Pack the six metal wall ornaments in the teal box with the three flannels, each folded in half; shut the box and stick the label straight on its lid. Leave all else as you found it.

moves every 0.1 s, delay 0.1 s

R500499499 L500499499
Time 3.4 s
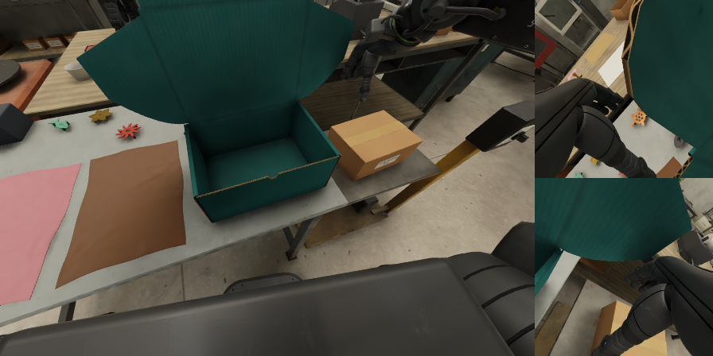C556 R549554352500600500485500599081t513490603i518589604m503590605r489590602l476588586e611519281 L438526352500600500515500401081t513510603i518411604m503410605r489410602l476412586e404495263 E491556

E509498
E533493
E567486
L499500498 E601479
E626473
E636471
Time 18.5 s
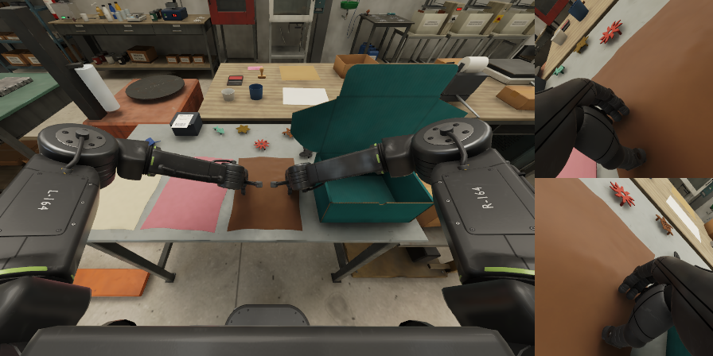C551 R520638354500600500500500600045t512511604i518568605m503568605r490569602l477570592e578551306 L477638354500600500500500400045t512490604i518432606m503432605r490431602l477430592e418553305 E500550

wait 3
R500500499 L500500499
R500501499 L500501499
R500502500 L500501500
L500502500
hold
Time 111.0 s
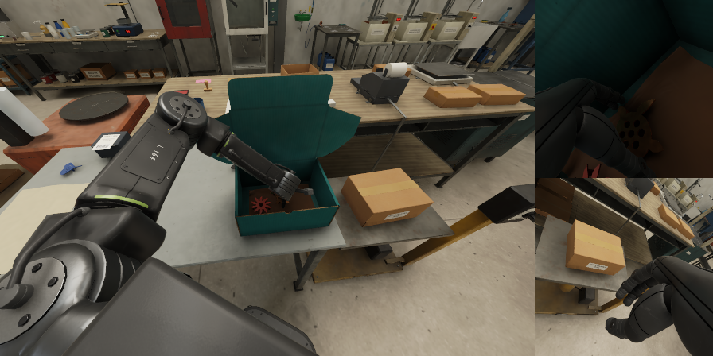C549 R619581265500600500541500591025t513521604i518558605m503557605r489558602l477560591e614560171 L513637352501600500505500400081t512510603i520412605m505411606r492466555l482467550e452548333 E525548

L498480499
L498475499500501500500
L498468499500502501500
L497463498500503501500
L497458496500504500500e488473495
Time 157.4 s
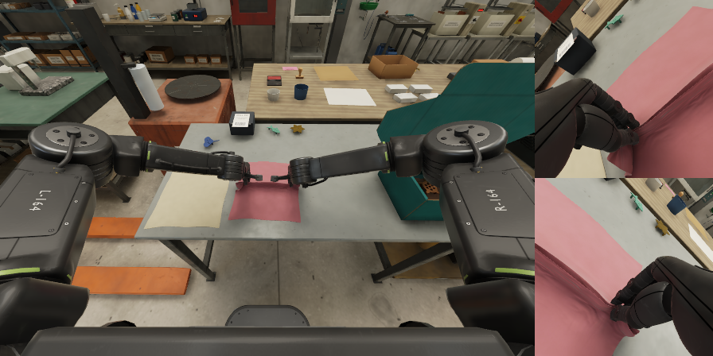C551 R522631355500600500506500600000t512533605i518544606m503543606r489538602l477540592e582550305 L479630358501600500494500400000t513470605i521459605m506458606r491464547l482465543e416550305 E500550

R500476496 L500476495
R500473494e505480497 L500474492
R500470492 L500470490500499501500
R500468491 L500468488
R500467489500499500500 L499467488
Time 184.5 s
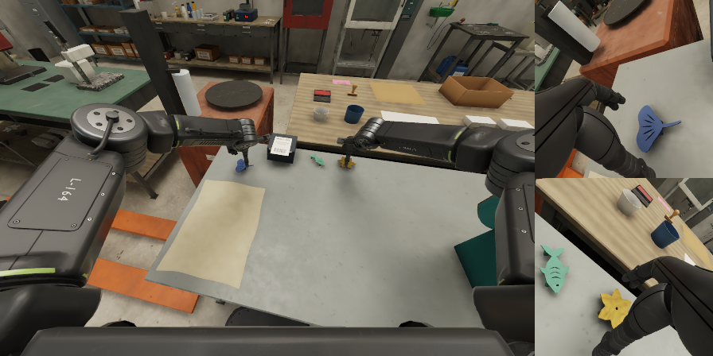C551 R579623383500600500522500597081t513491604i520588605m505588605r491534555l482533550e599548294 L474622380500600500551500414081t513509604i520413605m505412606r491466555l482467550e435549310 E500550

R521520517501503499500 L498521518500494500500
R518517514501503499500 L498518516501495500500
R513513510 L498513512501496500500
R509508506 L498509507
R504504503500501500500 L498505503
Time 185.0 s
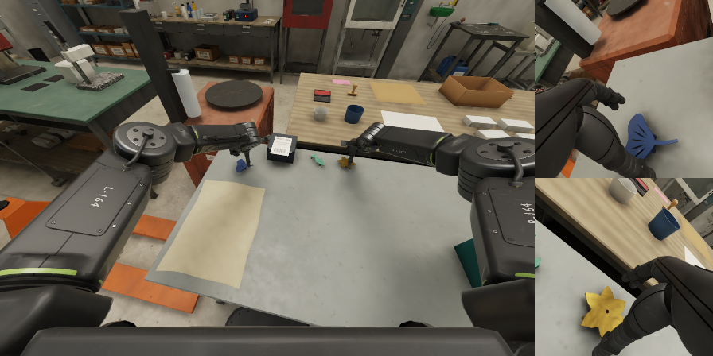C551 R586629388500600500525500597081t513491604i520588605m505588605r491534555l482533550e595554297 L474629386500600500556500417081t513509604i520413605m505412606r491466555l482467550e442556310 E500550

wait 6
L499499498
R498498498
hold
hold
hold
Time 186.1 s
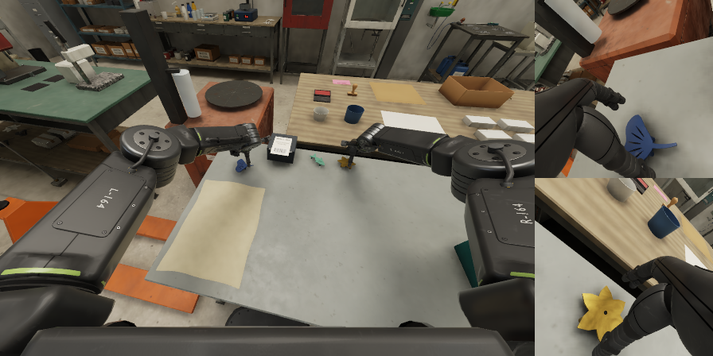C551 R587630389500600500526500597081t513491604i520588605m505588605r491534555l482533550e594555298 L473630387500600500557500418081t513509604i520413605m505412606r491466555l482467550e444557310 E500550

R499500498
R499501498 L499501498
R500503498 L499504498
R500506499500501500500 L499506498
R500508499 L499509499
R499510499500502500500 L498510499
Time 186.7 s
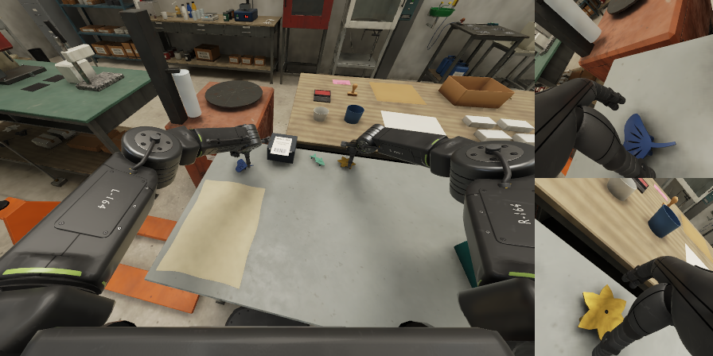C551 R587632389500600500527500596081t513491604i520588605m505588605r491534555l482533550e593556298 L473632387500600500557500418081t513509604i520413605m505412606r491466555l482467550e444558310 E500550

R499511499 L498512499
R499511500 L498511499
R499511499500502500500 L499511499
R499509499 L499510499
R499507499 L499507499
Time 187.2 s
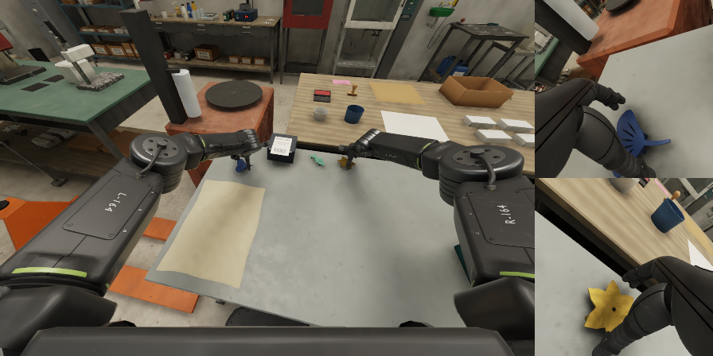C551 R587637389500600500529500596081t513491604i520588605m505588605r491534555l482533550e591559299 L473637387500600500557500418081t513509604i520413605m505412606r491466555l482467550e446562310 E500550

L499505499
R500502499
L499501498
hold
hold
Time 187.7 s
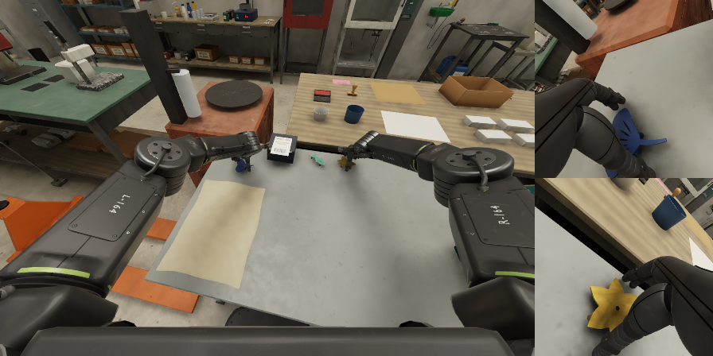C551 R587638390499600500529500596081t513491604i520588605m505588605r491534555l482533550e590561300 L473638387500600500557500418081t513509604i520413605m505412606r491466555l482467550e447563310 E500550

hold
Rt500505501i500494500m500494500 Lt500491501i500505501m500504500
Rt500511501i500489500m500489500 Lt500485501i500511501m500510500
Rt500511501i500488500m500488500 Lt500486500i500511500m500511499
Ri500490500m500489500 Lt500490500i500509499m500511499
Rt500497500i500499501m500501500 Lt500498500i500497500m500500499
Rt500502501i499498501m500501500r500500498l500500498 Lt500493500i500498500m500501500r500500499
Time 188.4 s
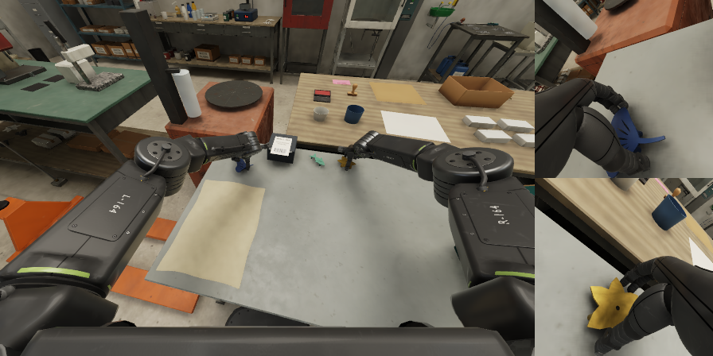C551 R587638390500600500529500596066t513498605i520577605m505577605r491534555l482533550e590561300 L473638387500600500557500418062t513497604i520423605m505422605r491466555l482467550e447563310 E500550

Rt500506502 Lt500488500i500501500m500502500r500500498l501500498
Rt500508502i499496500m500496500r500500498l501500498 Lt500490500i500503500m500504500
Ri500495500r500500498l501500498 Lt500490500i499505500m500508500r500500498
Rt500505501r500500498 Li499506501m500508500r500500498l501500498
Rt500506501r500500498l500500498 Lt500493499i500505500m500506500r500500498
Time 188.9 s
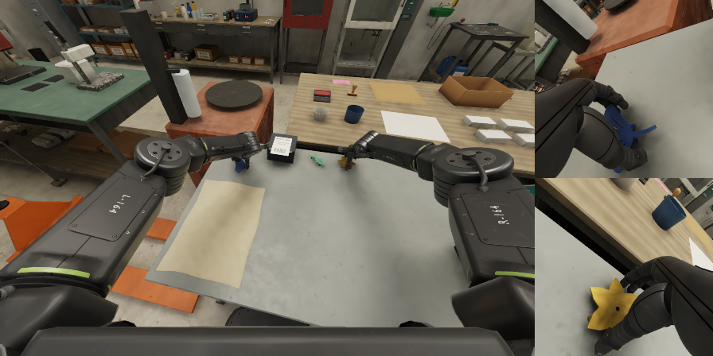C551 R587638390500600500529500596067t512497605i520576606m505577606r492534553l482533547e590561300 L473638387500600500557500418052t513489604i520425606m505424605r491466553l482467548e447563310 E500550

Rr500500498l500500498 Lt500492499i500504500r500500498l500500498
Rr500500498 Li500504500m500504500r500500498l500500498
Lt500498500i500504500m500504500r500500498
Rt501507501i500495500r500501498l500501498 Lt500502501r500499498l500499499
Lt500504501
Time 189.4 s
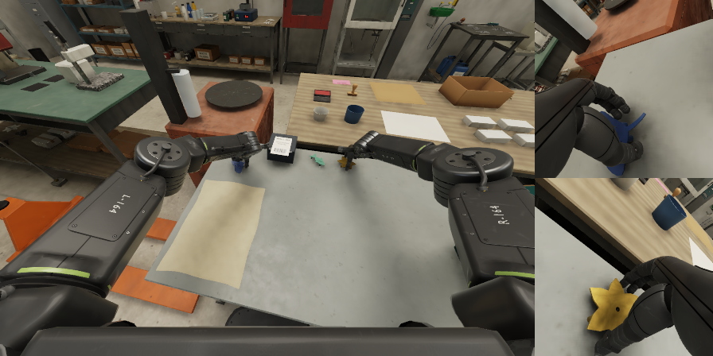C551 R587638390500600500529501596067t512497605i520576606m505576606r492534550l482533545e590561300 L473638387500600500557500418038t513482604i519431606m505430605r492466550l482467545e446563310 E500550

Lt500505500r500499500
Lt500507500i500498499m500498500r500501503l500501503
Rt500508501m500497500r500501499l500501499 Lr500501503
Li500498500
Lr500500502
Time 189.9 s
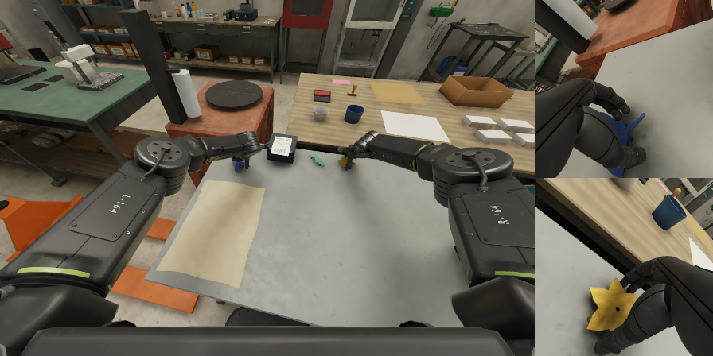C551 R587638390500600500529500596066t512498605i520576605m505576606r492535548l482535543e590561300 L473638387500600500557500418046t513490604i520431605m505431605r492466552l482467547e446563309 E500550

Lt500501500l501500501
Lt500507500i500495500m500494500r500500502
Lt500512500i500489500m500489500r500500502l500500501
Lt500516500i500484500m500484501l500500501
Lt500514499i500489500m500485500l500500501
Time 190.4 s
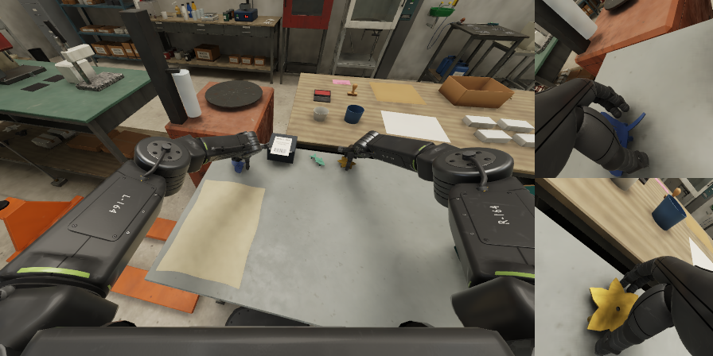C551 R587638390500600500529500596065t512498605i520576605m505576606r492535548l482535543e590561300 L473638387500600500557500418059t513496605i520425606m505425605r492466554l482467548e446563309 E500550

Li500492499r500500501l500500501
Lt500504499
Lm500499500
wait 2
R499498498 L499498498
R499497498 L499496498
R499494497 L499494498
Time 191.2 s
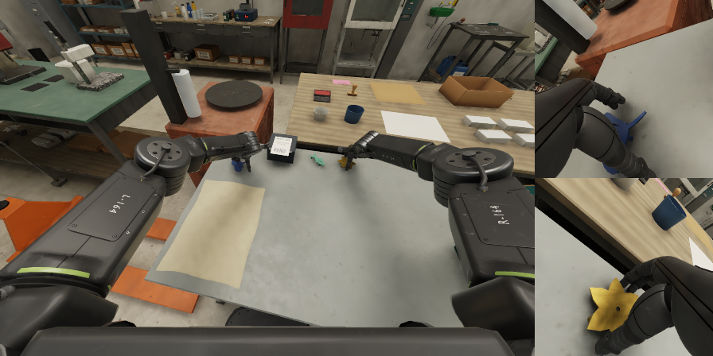C551 R587638390500600500529500596065t512498605i520576605m505576606r492535548l482535543e590561300 L473638387500600500557500418081t513511603i520412605m505410605r492466555l482468550e446563310 E500550

R498492497 L499491498
R498490496 L499489498500501500500
R497489495t501507500i499493500r500501499 L499488498500503500500
R496489494 L498487498500506500500
R495488492 L497487498500508500500
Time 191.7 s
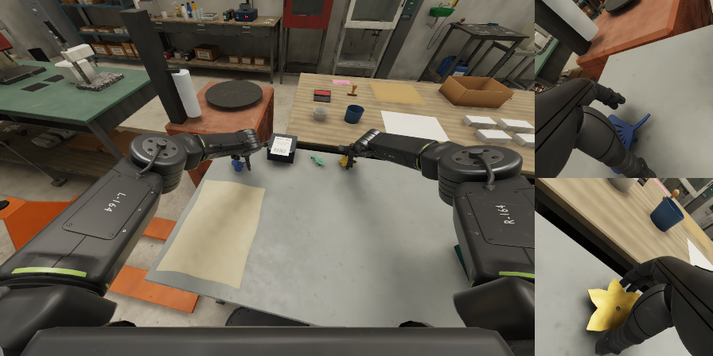C551 R587636389500600500529500596065t512498605i520576605m505575606r492536547l482535543e592559299 L473635387500600500556500417081t513511603i520412605m505410605r492466555l482468550e445561310 E500550

R494489491 L497488497500512500500
R493489489 L497489497500514499500
R492490489 L496489497500516499500
R492490488 L496489496500517499500
R492490488 L496489496500517500500
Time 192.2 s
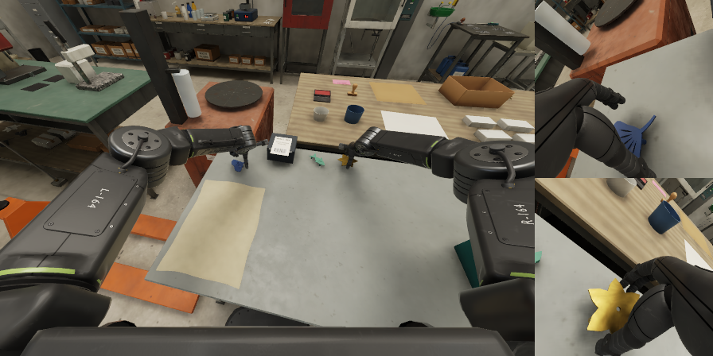C551 R585632386500600500529500596064t512498604i520575605m505574606r492536547l482535543e596554297 L472631386500600500541500409081t513511603i520412605m505410605r492466555l482468550e436556310 E500550

R492490488 L496489497500517500500
R492491488 L496489497500517500500e484490497
R493491489 L496489497500518500500
R492491489 L496489497500518500500
R492491489 L497490496500517499500
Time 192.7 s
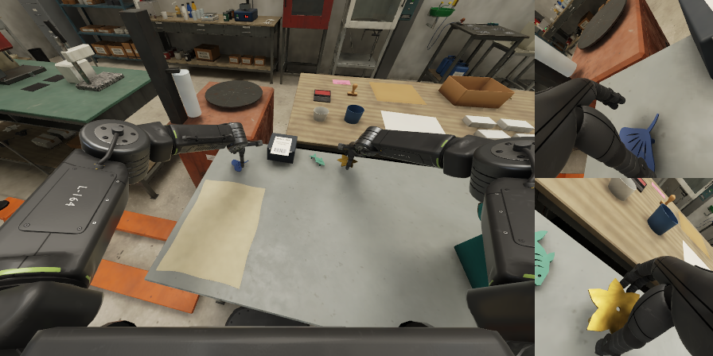C551 R582629382500600500529500596064t512498604i520575605m505574606r492536547l482535543e598551295 L471627386500600500521500402081t513511603i520412605m505410605r492466555l482468550e431553309 E500550

R493491489 L496490497500516499500
R493492490 L497491497500514499500
R495494492 L497493498500511500500
R497495494 L498495498500508500500
hold
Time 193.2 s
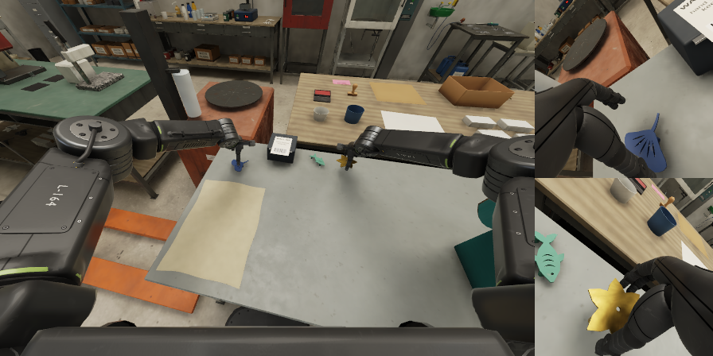C551 R580626379500600500529500596064t512498604i520575605m505574606r492536547l482535543e601549293 L470623385500600500499500400081t513511603i520412605m505410605r492466555l482468550e424551307 E500550

L499498498
hold
hold
R496497497 L499499498500501500500
R494495495500499500500 L499499498500503500500
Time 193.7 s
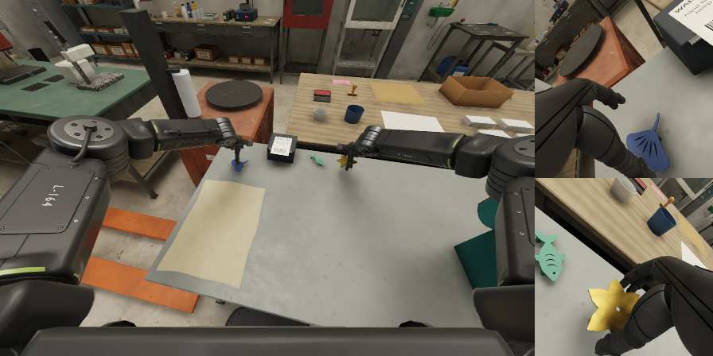C551 R580626378500600500529500596064t512498604i520575605m505574606r492536547l482535543e601549293 L470623385500600500496500400081t513511603i520412605m505410605r492466555l482468550e424550307 E500550

R489492491500498500500 L499499497500505500500
R485489487500497500500 L499499496500508500500
R480485483500497500500t501508501m500499499 L499500496500510500500
R476482480500496500500 L499500495500513500500
R474481478500496500500 L499500495500514500500e495500499
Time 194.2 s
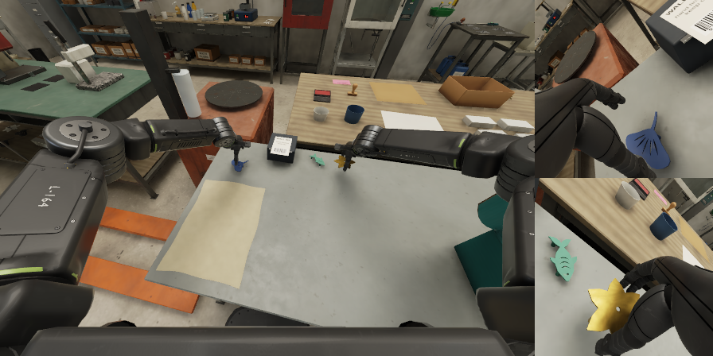C551 R575622375500600500526500596064t512498604i520575605m505574605r492536547l482535543e603547291 L470623385500600500488500401081t513511603i520412605m505410605r492466555l482468550e422550307 E500550

R473481477500496500500e503487496 L499499495500515500500
R473481477500496500500 L498499495500515499500
R473481477500496500500 L498499495500515499500
R472481477500495500500 L499499495501514499500
R472481477500495500500 L499500495501514500500
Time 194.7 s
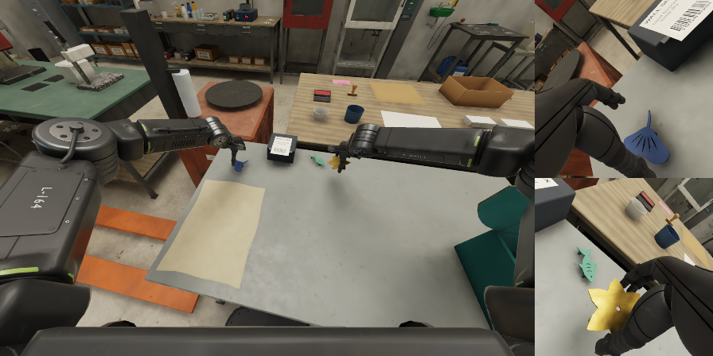C551 R565615366500600500521500598064t512498605i520575605m505574605r492536547l482535543e605542289 L470623383500600500468500405081t513511603i520412605m505410605r492466555l482468550e420550306 E500550

R473481478500495500500 L499500495501514500500
R473481478500496500500 L499500495500515500500
R473481478499496500500 L499499496500515500500
R472481478499496500500 L499499496500515500500
R471482478499496500500 L499500496500515500500
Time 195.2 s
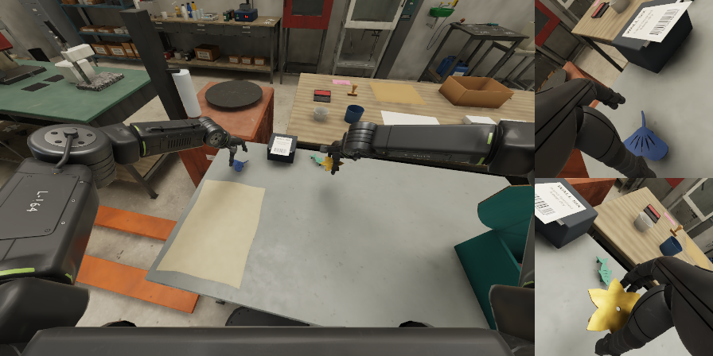C551 R555608358500600500515500599064t512498605i520575605m505574605r492536547l482535543e606538288 L470623382500600500450500413081t513511603i520412605m505410605r492466555l482468550e417553305 E500550

R471483478500495500500 L499500496500515500500
R471484478500496500500 L499500495500515500500
R471484477500496500500 L499500496500515500500
R471484478500496500500 L500500496500515499500
R471484478500496500500 L500501496500515499500
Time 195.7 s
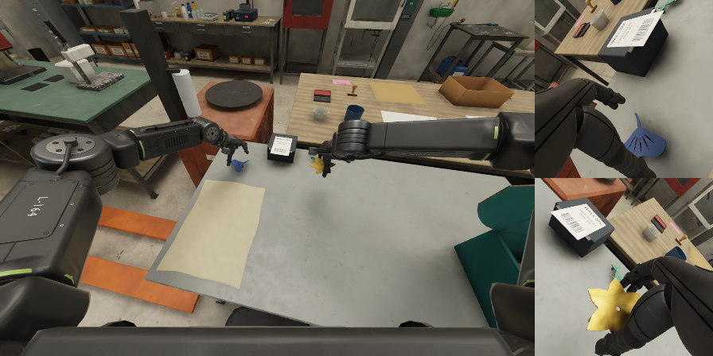C551 R544602350500600500510500600064t512498605i520575605m505574605r492536547l482535543e604535289 L470623381500600500434500425081t513511603i520412605m505410605r492466555l482468550e416557304 E500550

R470484478500496500500e488487507 L499501496500515499500
R470484478499496500500 L499501496500515500500
R470484478500496500500 L499500496500515500500
R471484478500495500500 L499500496501515500500
R473486480500496501500 L500500496501514500500
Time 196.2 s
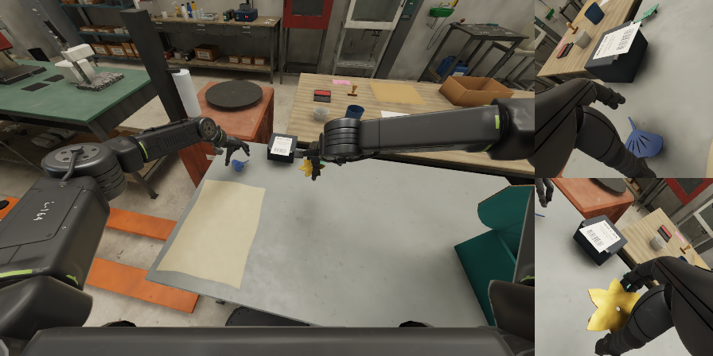C551 R531595341500600500504500600064t512498605i520575605m505574605r492536547l482535543e599530291 L469624380500600500419500441081t513511603i520412605m505410605r492466555l482468550e417562304 E500550

R477487482500496500500 L500501496500513500500
R481490485 L500500497500510500500
R487493489499498500500 L500500497500507500500
R492495493
L500499498
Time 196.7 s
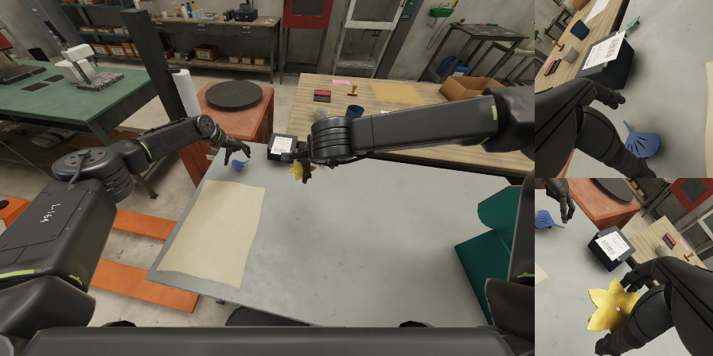C551 R524592336500600500500500600064t512498605i520575605m505574605r492536547l482535543e596527293 L469624379500600500412500452081t513511603i520412605m505410605r492466555l482468550e418564304 E500550

hold
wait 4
R501500500
hold
hold
hold
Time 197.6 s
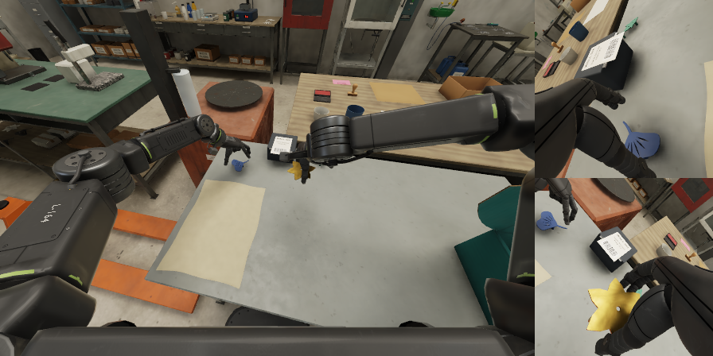C551 R524592336500600500500500600064t512498605i520575605m505574605r492536547l482535543e595527293 L469624379500600500412500453081t513511603i520412605m505410605r492466555l482468550e418564304 E500550

hold
L499499498
L497499498 B500501497
L494499497500499500500 B500501494
L490499497500498500500e495497498 B500502490
L486499496500497500500 B500502488
L483499495500496500500 B500503485
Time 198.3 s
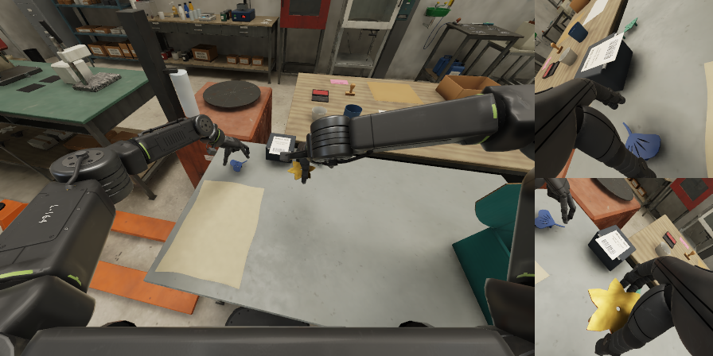C551 R524592336500600500500500600064t512498605i520575605m505574605r492536547l482535543e596527293 L467624379500600500412500452081t513511603i520412605m505410605r492466555l482468550e416563303 E500550

L480500493500496500500 B500503482
Rt500508501i500495500m499499500 L477499492500495500500 B499504480
L475499491500495500500 B499504479
L473499490500494500500 B499504478
L472499490500494500500 B500504476
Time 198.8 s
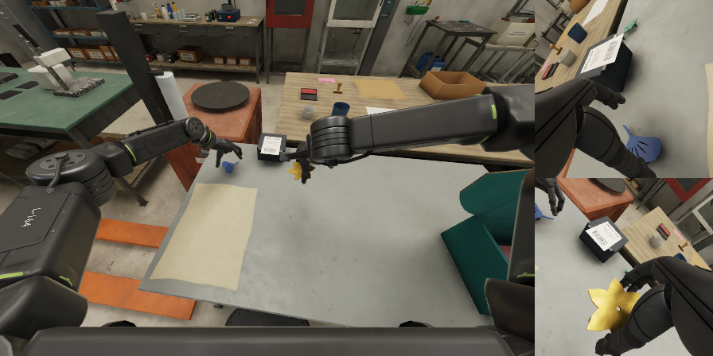C551 R524592336500600500500500600064t512498605i520575605m505574605r492536547l482535543e595527293 L460625377500600500415500447081t513511603i520412605m505410605r492466555l482468550e410563300 E500550

L472500490500494500500 B500505475
L472500490500494500500e481495488 B500505476
L472499489500494500500 B500505477
L473499488500494500500 B500504478
L475498488500494500500 B500504479
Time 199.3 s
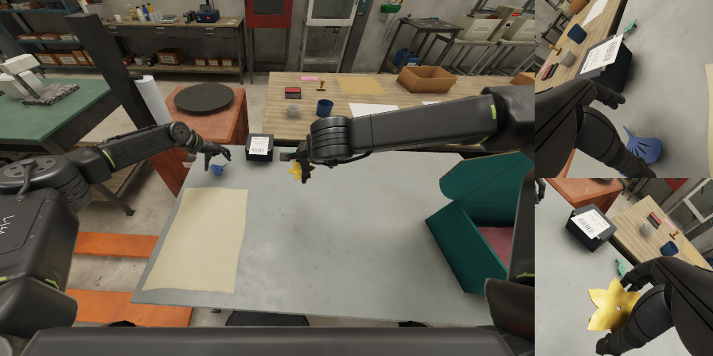C551 R524592336500600500500500600064t512499605i520576605m504574605r492536547l482535543e595527293 L449625374500600500420500440081t513511603i520412605m505410605r492466555l482468550e402561295 E500550

L478499489500495500500 B499503481
L481499490500495500500 B499503483
L483499491500496500500 B500503485
L486499492 B500503488
L489499494500498500500 B500502491
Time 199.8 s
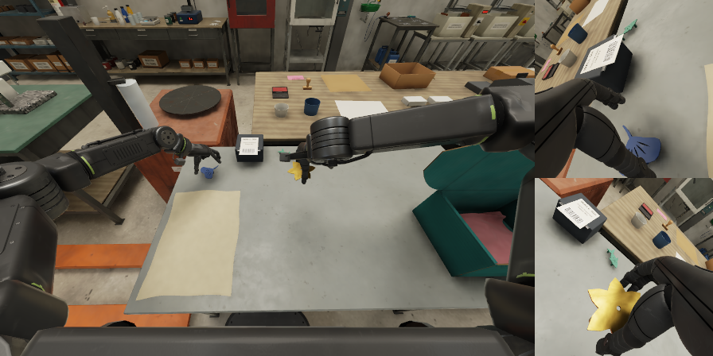C551 R524592336500600500500500600064t512499605i520576605m504574605r492536547l482535543e595527293 L440625370500600501425501434081t513511603i520412605m505410605r492466555l482468550e394560290 E500550

L493499496 B500501495
L497499497500499500500
L499499498
hold
hold
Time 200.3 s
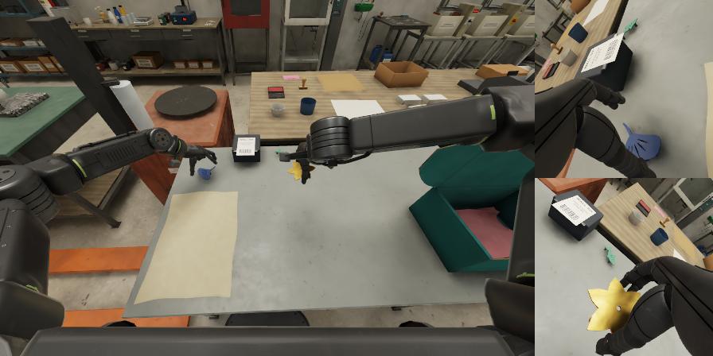C551 R524592336500600500500500600064t512499605i520576605m504574605r492536547l482535543e595527294 L438625369501600500426501433081t513511603i520412605m505410605r492466555l482468550e393560288 E500550

L500500500
L500501502
L499504506
L499506509
L498508512
L498510514
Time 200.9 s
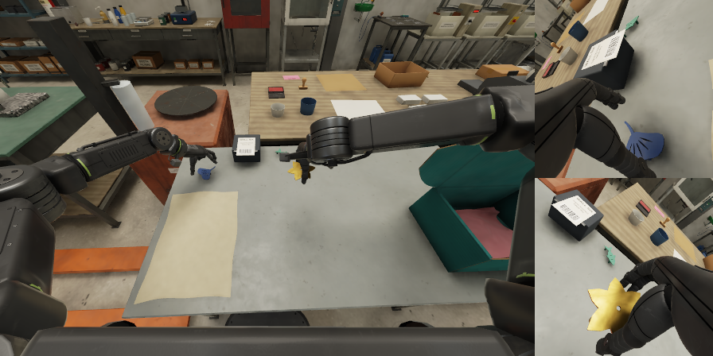C551 R524592336500600500500500600064t512499605i520576605m504574605r492536547l482535543e595527294 L437626371501600500426501433081t513511603i520412605m505410605r492466555l482468550e394561289 E500550

L497509515
L497509514500499501500
L498507510
L498504507
hold
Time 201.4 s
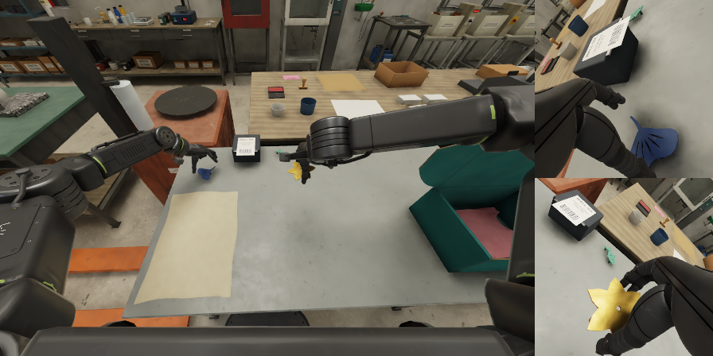C551 R524592336500600500500500600064t512499605i520576605m504574605r492536547l482535543e595527293 L436630376500600500426500433081t513511603i520412605m505410605r492466555l482468550e400565293 E500550

hold
L500500499
Rt501507501i499494501m501499500
hold
Rt501509501i499491500m501497500 L501499499
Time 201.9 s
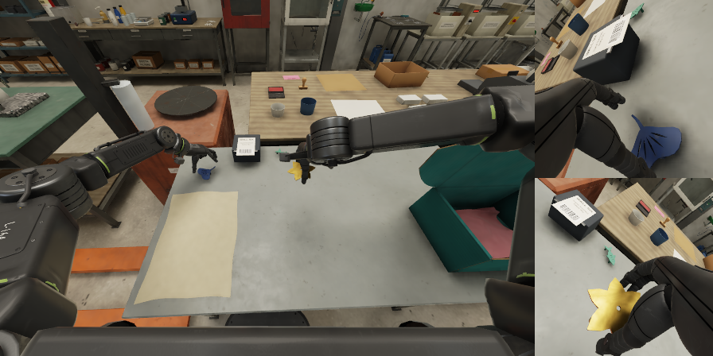C551 R524592336500600500500500600064t512499605i520576605m505574605r492536547l482535543e595527293 L436631377500600500426500433081t513511603i520412605m505410605r492466555l482468550e401565294 E500550

hold
hold
Ri499494500m500498500 L501499499
L502499499
hold
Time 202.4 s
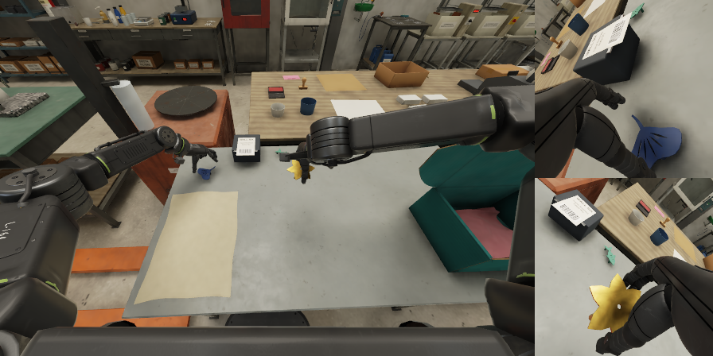C551 R524592336500600500500500600060t512500605i520573605m505570605r492536547l482535543e595527293 L436631377500600500426500433081t513511603i520412605m505410605r492466555l482468550e401565294 E500550

hold
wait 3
L501501499
L501503499
L501506499
L500509499
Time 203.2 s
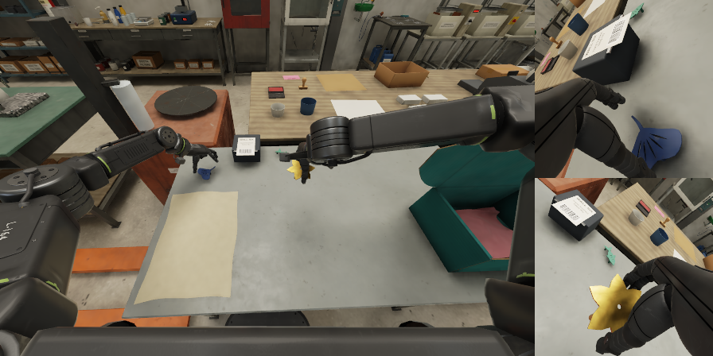C551 R524592336500600500500500600059t512500605i519573605m505570605r492536547l482535543e595527293 L436631377500600500426500433081t513511603i520412605m505410605r492466555l482468550e402566294 E500550

L500510499
L500511499
L501511499
L501511499
L501510499
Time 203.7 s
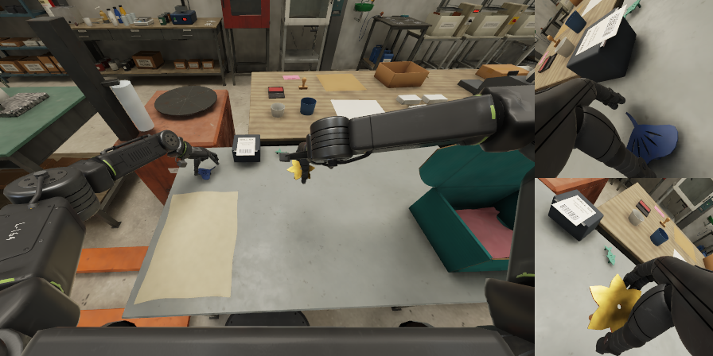C551 R524592336500600500500500600059t512500605i519573605m505570605r492536547l482535543e595527293 L436635377500600500426500433081t513511603i520412605m505410605r492466555l482468550e403568294 E500550

L501507498
L500505498
hold
hold
hold
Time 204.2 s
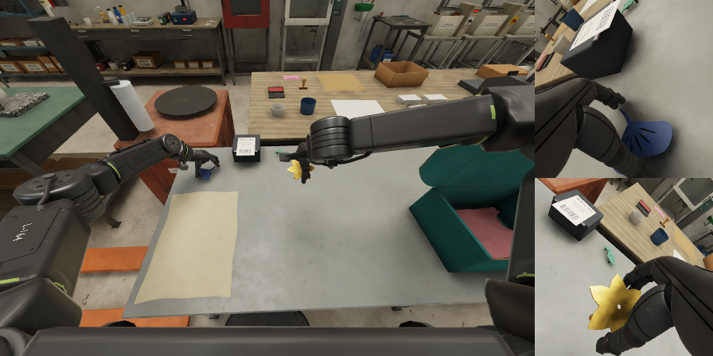C551 R524592336500600500500500600059t512500605i519573605m505570605r492536547l482535543e595527293 L436638377500600500426500433081t513511603i520412605m505410605r492466555l482468550e404570294 E500550

hold
Lt500495501i500506500m500506500
Lt500489501i500511500m500511500
Rt500508500i500495500 Lt500488501i500512500m500512500
Lt500494500i500504500m500506500
Lt500498500m500500499
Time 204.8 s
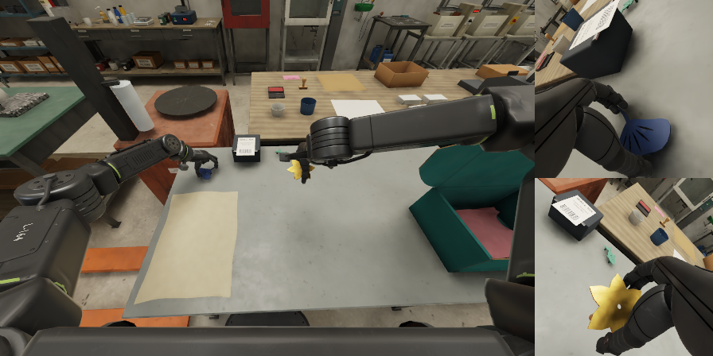C551 R524592336500600500500500600059t512500605i520573605m505570605r492536547l482535543e595527293 L436638377500600500426500433068t513502604i520423605m505420605r492466555l482468550e404570294 E500550

Lt500493501i500503500m500501500r500500499l501500499
Lt500490501i499506500m500503500r500500497l501500498
hold
Lt500490501i499507501m501506500l501500498
Lm501506500r500500498l501500498
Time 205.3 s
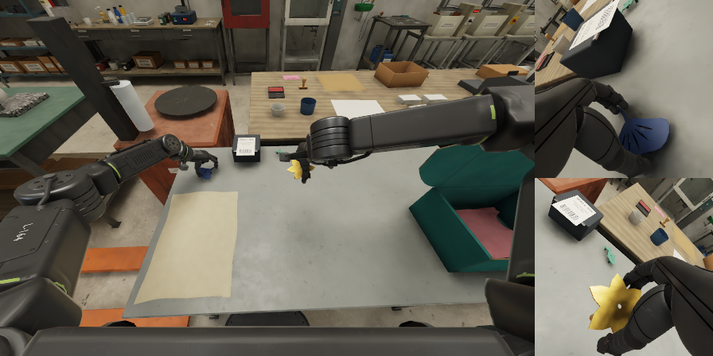C551 R524592336500600500500500600059t511500604i520573605m505570605r492536547l482535543e595527293 L436638377500600500426500433065t512500605i520423605m505420605r492466553l482467548e404570294 E500550

Lr500500498
Lt501491500r500500498l500500498
hold
Lr500500498l500500498
hold
